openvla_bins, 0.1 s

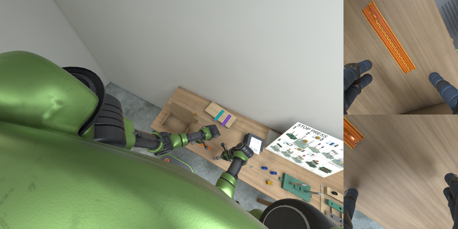R 401 315 895, 15 31 94, 91 -42 0, 126, tips 0 -76 146, 12 74 147, -12 74 147. L 222 213 935, 11 33 94, -92 40 -3, 86, tips 0 52 146, 12 -51 147, -12 -51 147. Base. Camera 981, 0 -44 -90

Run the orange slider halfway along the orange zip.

129 129 128 125 120 103 255 128 128 128 128 128 128 128 128 128 129 127 127 126 121 104 164 128 124 129 128 131 129 128 131 129 128 128 128
